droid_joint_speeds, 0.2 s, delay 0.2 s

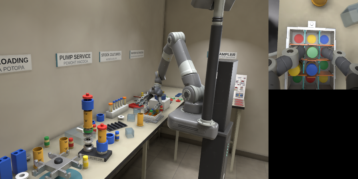R joints 30 29 -11 113 10 73 -87, 439 -176 94, -1 48 -88, 100 9 4, 30, tips 0 -27 176, 30 120 160, 0 26 178, -30 117 163. Torso joints 696. Base. Camera -294 1235 595, 53 -82 -22, -84 -54 3

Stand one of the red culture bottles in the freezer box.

[-0.33, -0.28, 0.13, 0.22, 0.12, -0.13, 0.39, 0.76, 0.000, -0.007, 0.000, 0.000, 0.000, 0.000, 0.000, 0.008, 0.000, 0.000, 0.009, -0.007, 0.000, 0.000, 0.000, 0.00]
